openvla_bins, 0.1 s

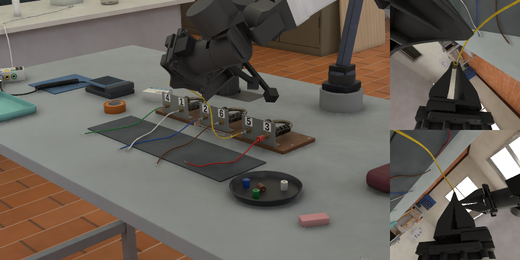R 24 -65 1255, -59 58 -57, 51 -28 -81, 0. L -34 -89 1222, -73 16 67, -19 89 -42, 11. Camera 1293, -4 -94 -33

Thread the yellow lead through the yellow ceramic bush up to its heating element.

128 128 128 128 128 128 0 128 128 128 128 128 127 25
